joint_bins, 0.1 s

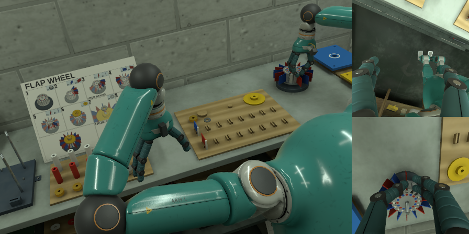R joints 145 104 -110 97 -69 88 133, 479 -433 97, 4 10 -99, 39 91 11, 7, tips 0 -12 146, 12 12 147, -12 11 146. L joints 149 109 -79 127 -51 111 -32, 311 318 208, 0 0 -100, 0 -100 0, 126, tips 0 75 145, 12 -74 147, -12 -74 147. Torso joints 366. Base. Camera -270 594 777, 71 -41 -57, -57 -81 -13

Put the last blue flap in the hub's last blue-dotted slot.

126 120 132 131 132 128 110 25 128 124 128 128 131 128 128 130 128 128 128 128 128 128 128 128 255 128 128 128 128 128 128 128 128 128 128 128 128 128
